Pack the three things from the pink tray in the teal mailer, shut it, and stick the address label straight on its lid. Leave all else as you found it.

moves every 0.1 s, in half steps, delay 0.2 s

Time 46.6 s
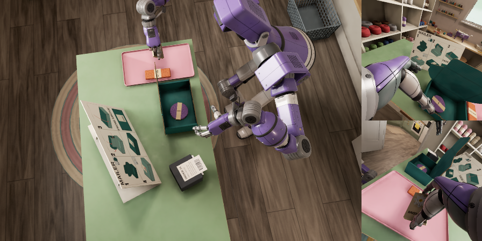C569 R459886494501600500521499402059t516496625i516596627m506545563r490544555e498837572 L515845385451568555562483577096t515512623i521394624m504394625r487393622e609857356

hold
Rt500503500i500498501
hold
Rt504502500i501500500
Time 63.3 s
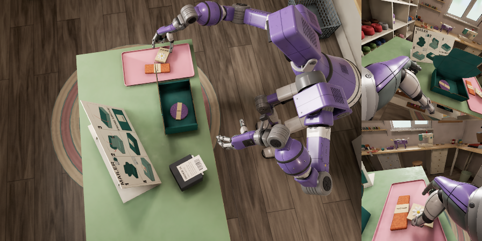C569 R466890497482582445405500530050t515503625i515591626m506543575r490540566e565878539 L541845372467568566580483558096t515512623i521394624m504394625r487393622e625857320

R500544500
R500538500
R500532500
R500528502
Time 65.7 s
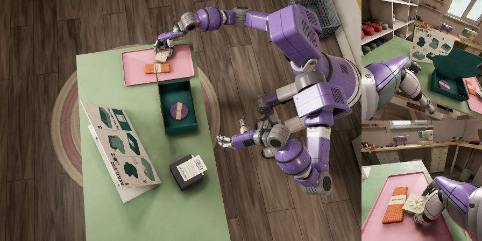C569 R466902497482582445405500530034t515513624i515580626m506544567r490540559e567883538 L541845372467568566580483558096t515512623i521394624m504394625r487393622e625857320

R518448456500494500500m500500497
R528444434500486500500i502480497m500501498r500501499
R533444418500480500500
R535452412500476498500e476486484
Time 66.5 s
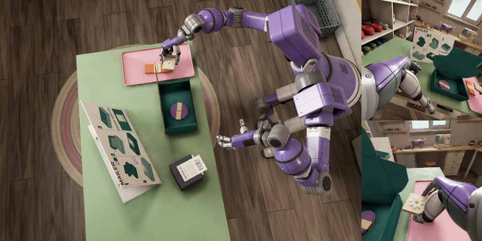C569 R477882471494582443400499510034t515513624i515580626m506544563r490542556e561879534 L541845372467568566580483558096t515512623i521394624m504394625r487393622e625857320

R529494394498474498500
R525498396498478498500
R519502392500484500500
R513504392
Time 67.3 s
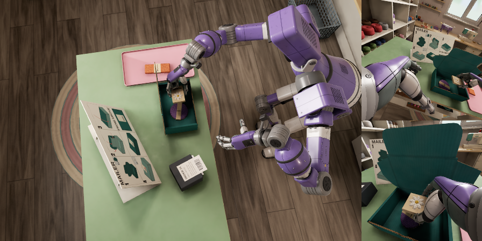C569 R487880427509582444401500484034t515513624i515580626m506544563r490543555e550879510 L541845372467568566580483558096t515512623i521394624m504394625r487393622e625857320

R498502478e496494488
hold
R500500500
hold
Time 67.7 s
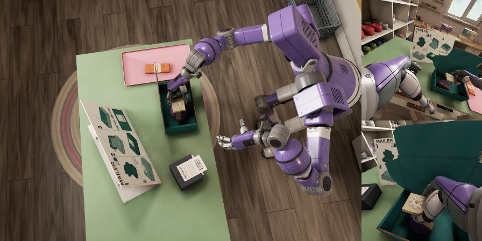C569 R487881418509582444401500484034t515513624i515580626m506544563r490543555e547878502 L541845372467568566580483558096t515512623i521394624m504394625r487393622e625857320

R500502500
R500518500
R500540500
R500560500
R498570500
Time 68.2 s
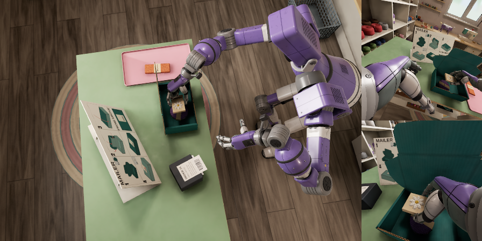C569 R487885418509582443401500484034t515513624i515580626m506544563r490543555e549880502 L541845372467568566580483558096t515512623i521394624m504394625r487393622e625857320

R500564500
R500552502
R500536500
R500526500
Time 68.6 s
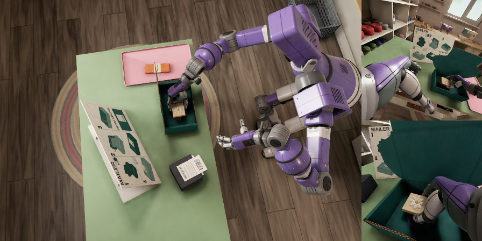C569 R486898418509582444401500484034t515513624i515580626m506544563r490543555e552886503 L541845372467568566580483558096t515512623i521394624m504394625r487393622e625857320

hold
R500504500
hold
R500500500
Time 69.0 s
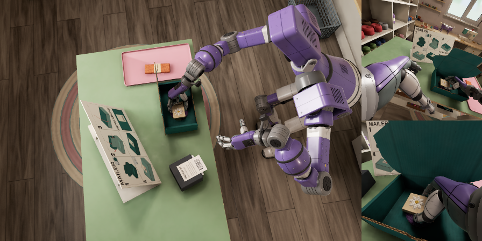C569 R486901418509582443401500484034t515513624i515580626m506544563r490543555e553888503 L541845372467568566580483558096t515512623i521394624m504394625r487393622e625857320

Rt501516498i501485498
Rt500505500i500495500
Rt500499500i500501500
Rt500499500i500501500
Rt500498500i500502500
Rt500498500i500502500
Rt500495500i500505500m500500502r500499502
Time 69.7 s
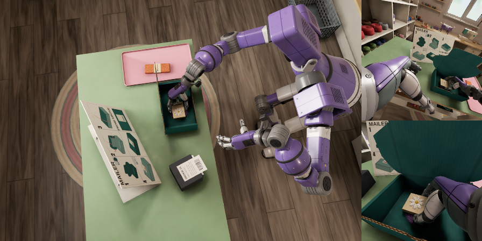C569 R486901418509582443401500484037t515511625i515582626m506544563r490543555e553888503 L541845372467568566580483558096t515512623i521394624m504394625r487393622e625857320

Rt500492500i500508500m500499506r500499505
Rt500494500m500498507r500497506
Rm500499507r500498506
R500496500m500500505r500499505
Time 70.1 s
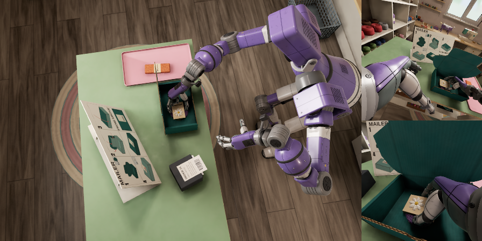C569 R486901418509582443401500484045t515506625i515587626m506544565r490542557e553888503 L541845372467568566580483558096t515512623i521394624m504394625r487393622e625857320

R500478500r500500504
R500456502m500501502
R504436506500506502500
R512424516498514502500r500500501e486474512
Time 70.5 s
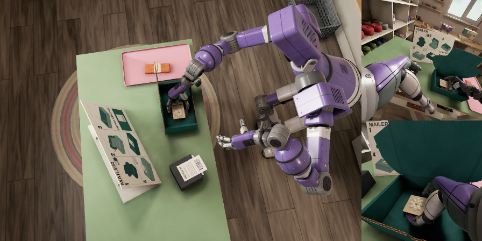C569 R486900418509582443401500484049t515503625i515591626m506543573r490540565e553887503 L541845372467568566580483558096t515512623i521394624m504394625r487393622e625857320

R524420538498522500500
R536426560498528500500
R541442578498534502500
R543454588498536502500
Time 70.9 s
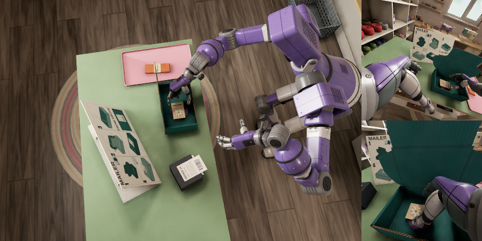C569 R489885422503581442400499494050t515503625i515591626m506544574r490540566e551883506 L541845372467568566580483558096t515512623i521394624m504394625r487393622e625857320

R537466590498536500500
R529476590498536500500
R521482590498538500500
R513486588498538500500e518494544
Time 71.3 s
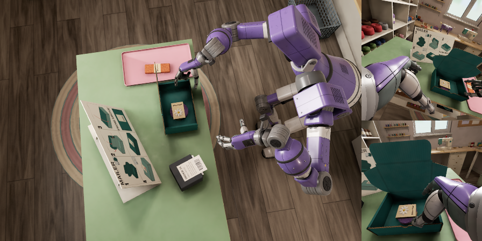C569 R497874440487580442402498519050t515503625i515591626m506544574r490540566e554883517 L541845372467568566580483558096t515512623i521394624m504394625r487393622e625857320

R503486588500538500500e516490544
R493490586500536500500
R485492582498538500500
R477492580498538502500
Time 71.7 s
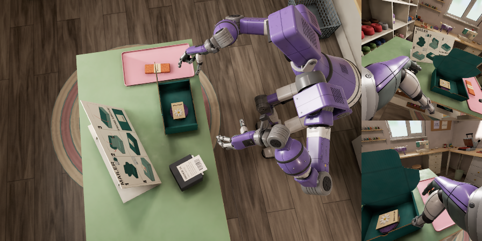C569 R499870461468579447413497549050t515503625i515591626m506544574r490540566e559882528 L541845372467568566580483558096t515512623i521394624m504394625r487393622e625857320

R469492578498538502500
R461496576498538502500
R453498572498538502500e496486508
R448500566500538502500e490484502
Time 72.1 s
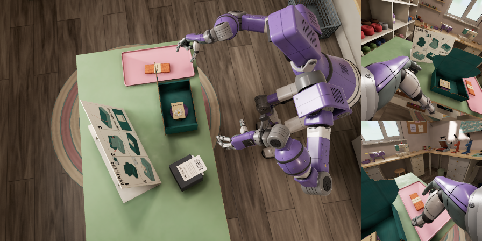C569 R493868479454577456429498571050t515503625i515591626m506544574r490540566e561881532 L541845372467568566580483558096t515512623i521394624m504394625r487393622e625857320

R438502556500538502500e482486486
R426508541498538502500e474490470
R420516509498538502500e462492444
R420528475498538502500e455492420
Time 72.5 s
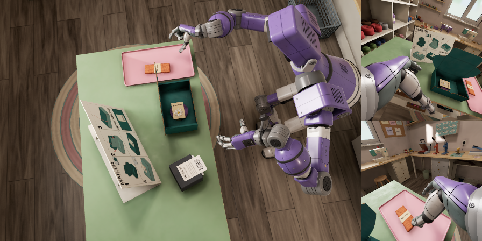C569 R482868491444576468448498586050t515503625i515591626m506544574r490540566e559879531 L541845372467568566580483558096t515512623i521394624m504394625r487393622e625857320

R430542443498538504500
R447556428498536504500
R467568430500530504500
R480572448500524502500
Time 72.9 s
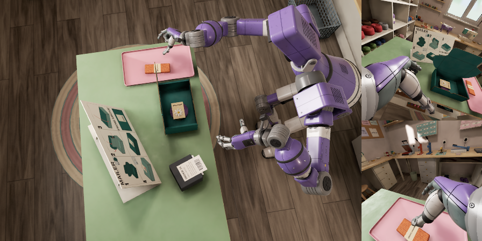C569 R465875487436575485477500597050t515503625i515591626m506544574r490540566e549877510 L541845372467568565580483558096t515512623i521394624m504394625r487393622e625857320

R490562468498518502500
R496544486500512502500
R500524496
hold
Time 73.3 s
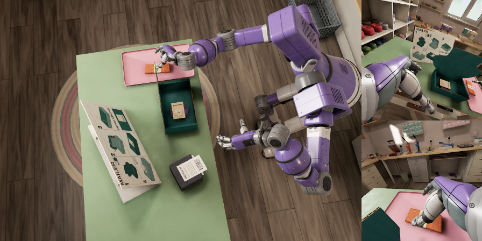C569 R460888478433574496493500600050t515503625i515591626m506544574r490540566e548880499 L541845372467568565580483558096t515512623i521394624m504394625r487393622e625857320

hold
hold
Re494486512
R500500498e488472524
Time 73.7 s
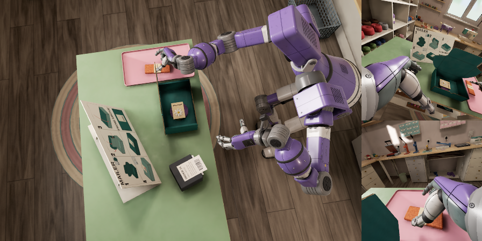C569 R461890478433574497495500600050t515503625i515591626m506544574r490540566e549881499 L541845372467568566580483558096t515512623i521394624m504394625r487393622e625857320

Re486462530
R500500500e486460528
Re486456528
Re488456524
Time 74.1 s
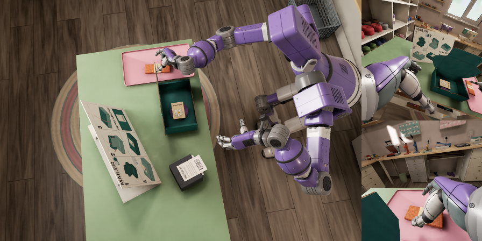C569 R460890478433574497495499600050t515503625i515591626m506544574r490540566e546874504 L541845372467568566580483558096t515512623i521394624m504394625r487393622e625857320

Re488452522
Re490458516
hold
hold
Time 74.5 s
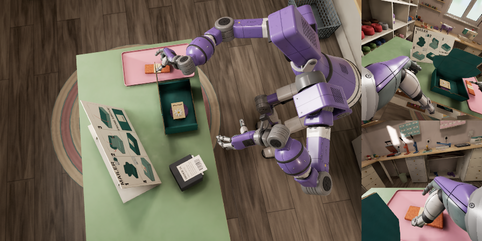C569 R460890478433574497495499600050t515503625i515591626m506544574r490540566e543865509 L541845372467568566580483558096t515512623i521394624m504394625r487393622e625857320

hold
R500516500t500501500i500499500
R500534500t500502500i500498500
R500544500t501509500i501492500m500500498r500500498
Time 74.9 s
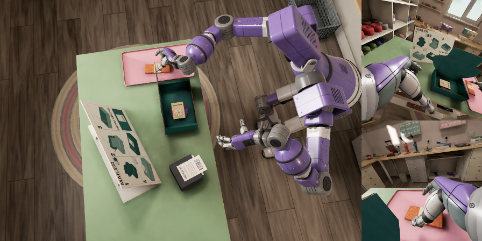C569 R461891478433574497495500600050t515503625i515591626m506544574r490540566e543865509 L541845372467568566580483558096t515512623i521394624m504394625r487393622e625857320

R500544500t500501500i500499500m500499500r500500499e506514500
R500540500t500508500i500492500m500500499r500500499
R500534500t500497500i500503500m500500501r500500501
R500530500
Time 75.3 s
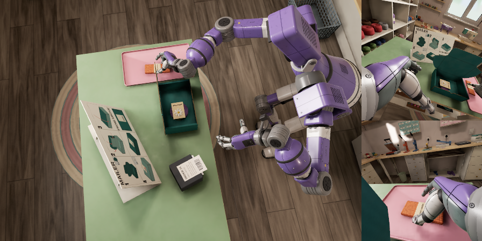C569 R460900478433574497495500600042t515508625i515586626m506543573r490540565e545868509 L541845372467568566580483558096t515512623i521394624m504394625r487393622e625857320

R500524498m500500501
R500514498
hold
hold
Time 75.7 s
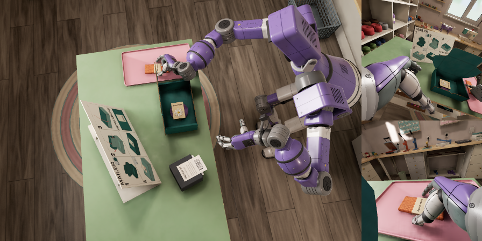C569 R460905478433574497494500600046t515505625i515588626m506544574r490540566e545871508 L541845372467568566580483558096t515512623i521394624m504394625r487393622e625857320

Rt500505500i500496500
Rt500510500i500490500
R500502500498500500500t500511500i500489500
Rt500510500i500490500
Rt500502499i500497499
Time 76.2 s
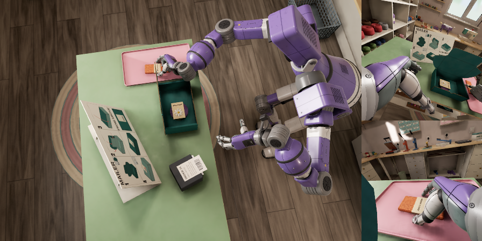C569 R460905478433574497494499600039t515509625i515584626m506544574r490540566e545870508 L541845372467568566580483558096t515512623i521394624m504394625r487393622e625857320

Rt501509499i501490499m500500497r500500498
Rt501516497i501483497r500500497
Rt501518497i501482497m500500497
R500502500t502522496i502480496m500500497r500500497
Ri502479496m500500497r500500497
R500494500m500500497
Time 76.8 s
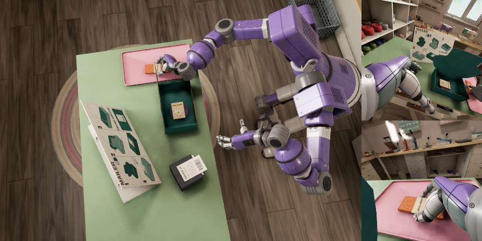C569 R460905478433574496494500600030t515516624i515577625m506544570r490540563e545871508 L541845372467568566580483558096t515512623i521394624m504394625r487393622e625857320

R500480500m500500497r500500497
R502462502500496500500
R504450502500490500500t501522496m500500497r500501497
R512440506500482500500e504474546
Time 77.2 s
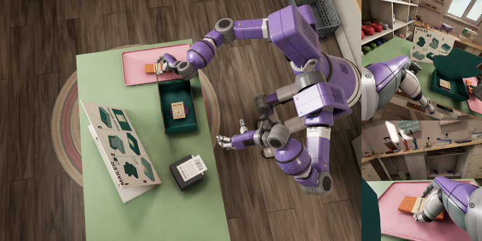C569 R461901478433574495493500600030t515516624i515577625m506544567r490540559e545869509 L541845372467568566580483558096t515512623i521394624m504394625r487393622e625857320

R528430510500474500500m500500497r500501498e511470566
R542426512500468500500e519470578
R552428510500464500500m500501498r500501499e525472578
R558438500500462500500e529476572
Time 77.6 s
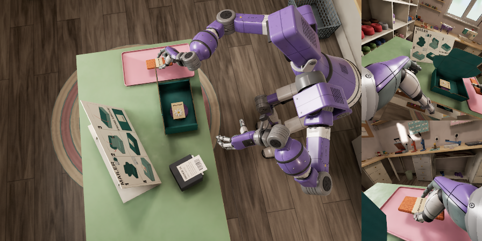C569 R465889479434574486479500598030t515516624i515577625m506544564r490541557e546865517 L541845372467568566580483558096t515512623i521394624m504394625r487393622e625857320

R558444490500462500500e528478560
R550454474500462500500e522482542
R542464460500464498500e512486524
R534474446500462498500e506488512
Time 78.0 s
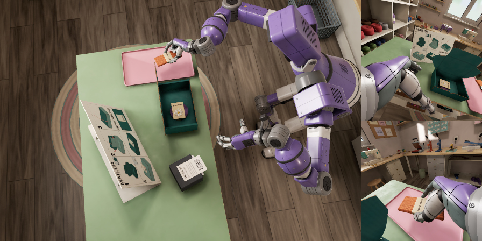C569 R478875477441574467451499587030t515516624i515577625m506545562r490542556e553859534 L542845372467568566580483558096t515512623i521394624m504394625r487393622e625857320

R526486438500462500500e500496502
R517494434498462500500e498500498
R513502432500462500500e494504490
R509506432500464500500e492504486
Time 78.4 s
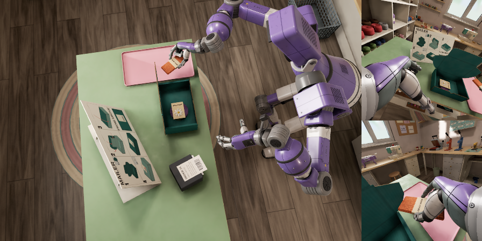C569 R484872463453574452429500570030t515516624i515577625m506545562r490542556e553858535 L541845372467568566580483558096t515512623i521394624m504394625r487393622e625857320

R505512430500464500500e490506482
R503514426498462500500e488508476
R503516424498462500500e488510474
R501518422500462500500e486510470
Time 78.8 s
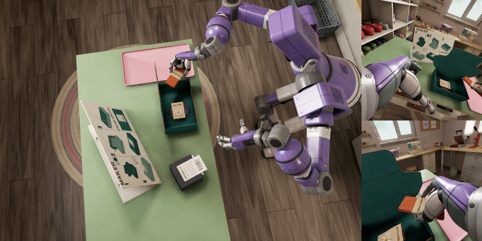C569 R486874448467574442413500549030t515516624i515577625m506545562r490542556e551859531 L541845372467568566580483558096t515512623i521394624m504394625r487393622e625857320

R499520418500464500500e482510462
R499522414500466500500e480510456
R499522416498468500500e482510454
R499518430498476500500e486508458
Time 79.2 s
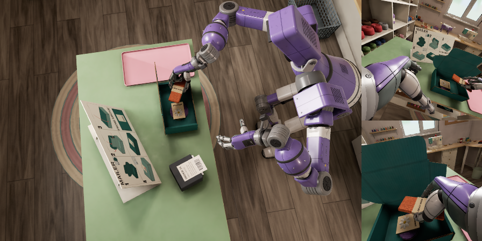C569 R487877433482575436404500527030t515516624i515577625m506545562r490542556e548861526 L541845372467568566580483558096t515512623i521394624m504394625r487393622e625857320

R498514452500484500500
R500508472
hold
hold
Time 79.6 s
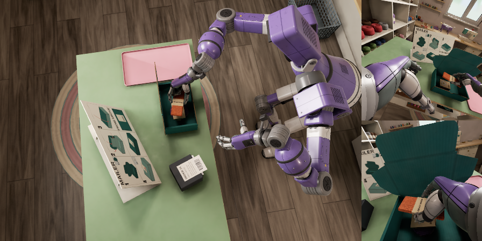C569 R487881419493575434401500511030t515516624i515577625m506545562r490542556e545862516 L541845372467568566580483558096t515512623i521394624m504394625r487393622e625857320

hold
hold
R500516500
R500534500
R498552500500498500500
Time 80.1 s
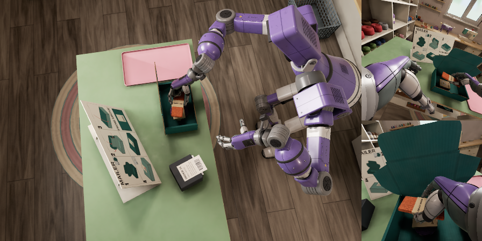C569 R487881418493574434401500511030t515516624i515577625m506545562r490542556e545863516 L541845372467568566580483558096t515512623i521394624m504394625r487393622e625857320

R500556500
R500552500e508522502
R500538500e504514502
R500528500
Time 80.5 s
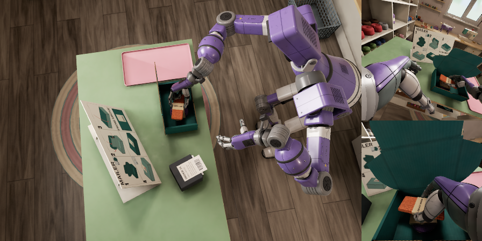C569 R487892418493574433400500510030t515516624i515577625m506545562r490542556e547868516 L541845372467568566580483558096t515512623i521394624m504394625r487393622e625857320

R500520500
R500510500
R500504500
hold
